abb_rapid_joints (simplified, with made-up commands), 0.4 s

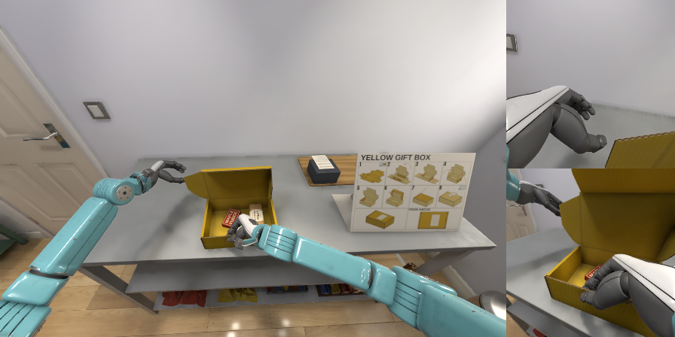R joints 35 23 -66 108 11 -54 87, 422 56 70, -2 62 -79, 100 3 0, 0, tips 16 39 124, 21 51 126, 5 51 124. L joints 31 35 -20 91 48 -40 53, 621 235 179, 36 -71 -60, -92 -37 -12, 43, tips 15 -18 124, 21 -76 126, 4 -76 125. Torso joints 385. Base. Camera 129 -4 602, 77 -4 -63, -5 -100 0
T_ROB_R: MoveAbsJ [35.3,22.8,-66.3,107.8,11.3,-54.1,87.4], v10, fine, tool0;
T_ROB_R: g_MoveTo 0.0;
T_ROB_R: Set_thumb [15.5,39.3,124.2];
T_ROB_R: Set_index [21.3,50.7,125.6];
T_ROB_R: Set_middle [5.1,51.5,124.2];
T_ROB_L: MoveAbsJ [31.0,34.9,-19.6,90.7,48.0,-39.9,52.5], v10, fine, tool0;
T_ROB_L: g_MoveTo 43.1;
T_ROB_L: Set_thumb [15.3,-17.9,124.1];
T_ROB_L: Set_index [21.1,-75.9,125.5];
T_ROB_L: Set_middle [3.8,-76.2,124.8];
Set_torso [384.8];
Set_base [0.0,0.0,0.0];

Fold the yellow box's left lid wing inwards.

T_ROB_R: MoveAbsJ [34.6,22.4,-66.6,105.8,10.6,-52.3,87.1], v20, fine, tool0;
T_ROB_R: Set_thumb [19.2,68.6,109.7];
T_ROB_R: Set_index [18.7,29.1,114.8];
T_ROB_R: Set_middle [4.9,43.1,119.9];
T_ROB_L: MoveAbsJ [22.9,31.9,-16.1,102.9,34.0,-44.3,63.2], v150, fine, tool0;
T_ROB_L: Set_thumb [15.2,-17.1,124.5];
T_ROB_L: Set_index [21.1,-75.3,125.7];
T_ROB_L: Set_middle [3.8,-75.4,125.0];
Set_base [0.0,0.1,0.0];
